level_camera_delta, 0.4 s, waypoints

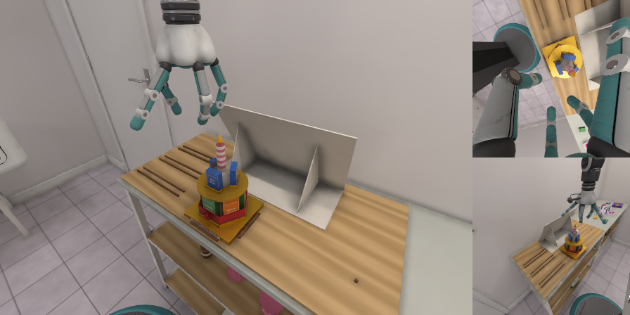R -88 156 406, -1 100 1, 93 2 -37, 60, tips 0 -38 146, 113 -37 129, 22 31 146, -22 31 147, -113 -36 129. Base. Camera 497, -1 55 83, 100 2 0

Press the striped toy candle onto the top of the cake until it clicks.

R466496475500500501500t500500500i500500500m500500500r500500500l500500500 B500500500
